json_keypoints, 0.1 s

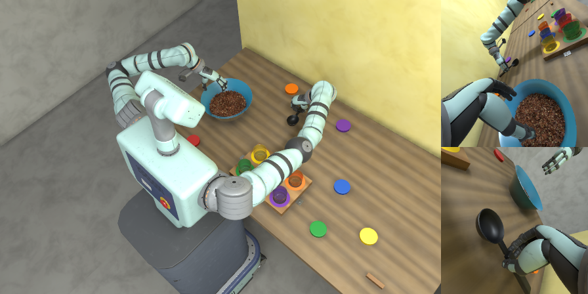R 625 -45 49, 17 4 -98, -27 96 0, 12, tips 13 26 104, 18 51 105, 3 50 105. L 421 241 162, 0 0 -100, -57 82 0, 65, tips 13 -1 105, 18 -78 105, 3 -78 106. Base. Camera -177 -607 1292, 30 46 -83, 70 -70 -13
{"right": {"points": [603.7, -50.6, 167.0, 628.8, -60.6, 49.0, 620.3, -29.8, 48.9], "thumb": [13.3, 25.8, 104.4], "index": [17.6, 50.8, 104.7], "middle": [3.1, 50.0, 105.5]}, "left": {"points": [421.6, 241.4, 281.8, 396.8, 275.8, 161.7, 445.7, 206.1, 161.8], "thumb": [13.1, -0.5, 104.6], "index": [17.9, -78.1, 105.4], "middle": [3.2, -78.5, 105.6]}, "base": [0.0, 0.0, 0.000]}

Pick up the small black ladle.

{"right": {"points": [603.7, -51.4, 205.6, 627.1, -55.6, 87.5, 621.9, -36.3, 87.5], "thumb": [13.8, 33.6, 102.6], "index": [17.9, 47.5, 103.6], "middle": [3.4, 46.9, 104.8]}, "left": {"points": [421.3, 241.2, 281.9, 396.5, 275.8, 161.9, 445.5, 206.0, 161.9], "thumb": [13.2, -0.9, 104.6], "index": [17.8, -78.4, 105.4], "middle": [3.3, -78.8, 105.5]}, "base": [0.0, 0.1, 0.000]}
